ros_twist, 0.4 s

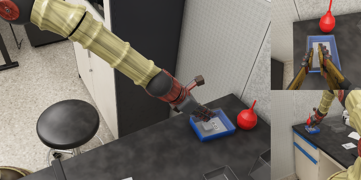R 375 -908 64, 42 -58 -70, -81 -59 1, 15. Camera -296 -858 747, 70 23 -68, 31 -95 0

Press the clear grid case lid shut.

twist: {linear: {x: -0.036, y: 0.047, z: 0.128}, angular: {x: 0.00, y: 0.01, z: 0.00}}
gripper: {position: 0.051}
